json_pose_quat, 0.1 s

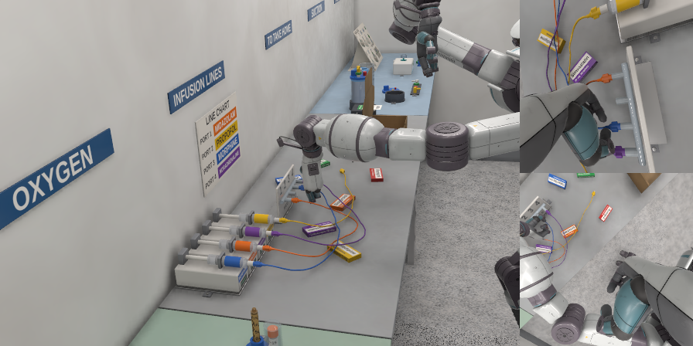R 500 -10 488, 14 85 -50, -20 -47 -86, 16, tips 24 33 133, 26 83 135, 9 55 93. L 881 -118 73, -9 -71 -70, 6 -71 70, 6, tips 24 -39 133, 26 -77 135, 8 -55 92. Base. Camera 1225 1721 907, -9 -92 -38, -99 12 -7
{"right": {"position": [0.500, -0.010, 0.488], "rotation": [0.500, -0.858, 0.120, -0.010], "gripper": 0.016, "thumb": [0.024, 0.033, 0.133], "index": [0.026, 0.083, 0.135], "middle": [0.009, 0.055, 0.093]}, "left": {"position": [0.881, -0.118, 0.073], "rotation": [0.382, 0.923, 0.011, -0.052], "gripper": 0.006, "thumb": [0.024, -0.039, 0.133], "index": [0.026, -0.077, 0.135], "middle": [0.008, -0.055, 0.092]}, "base": [0.000, 0.000, 0.000]}

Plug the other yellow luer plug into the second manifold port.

{"right": {"position": [0.500, -0.009, 0.488]}, "left": {"position": [0.880, -0.116, 0.074], "index": [0.026, -0.078, 0.135], "middle": [0.008, -0.054, 0.093]}}
